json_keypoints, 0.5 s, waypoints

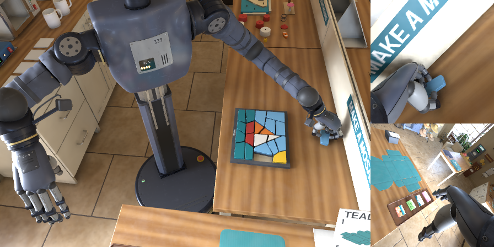R 481 -337 405, 0 0 -100, 100 0 0, 96, tips 15 -12 123, 21 106 124, 4 106 125, -13 107 122, -28 104 102. L 405 566 1, 1 2 -100, -66 -75 -2, 16, tips 17 -25 106, 18 -67 108, 6 -44 71, -9 -40 63, -21 -39 57. Base. Camera 882 -132 978, -62 17 -76, 36 93 -9
{"right": {"points": [481.2, -336.6, 525.3, 423.2, -336.6, 405.3, 539.2, -336.7, 405.3], "thumb": [14.9, -12.0, 123.1], "index": [21.1, 105.6, 124.2], "middle": [4.0, 106.3, 125.3], "ring": [-12.5, 106.7, 121.6], "little": [-28.1, 104.4, 102.2]}, "left": {"points": [403.7, 563.7, 121.4, 393.2, 552.2, 1.0, 416.7, 579.1, 1.7], "thumb": [17.2, -24.6, 106.3], "index": [17.6, -67.2, 107.9], "middle": [6.5, -43.5, 71.4], "ring": [-9.4, -40.4, 63.3], "little": [-20.9, -39.2, 57.0]}, "base": [0.0, 0.0, 0.000]}

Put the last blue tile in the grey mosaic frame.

{"right": {"points": [481.4, -336.8, 525.2, 423.4, -336.8, 405.2, 539.4, -336.8, 405.2]}, "left": {"points": [404.3, 560.8, 136.9, 398.3, 555.2, 16.7, 412.9, 570.3, 17.1], "thumb": [17.1, -30.2, 104.3], "index": [18.4, -58.9, 104.8], "middle": [6.4, -43.6, 65.6], "ring": [-10.0, -41.2, 57.9], "little": [-20.6, -39.2, 54.1]}, "base": [0.1, 0.1, 0.000]}
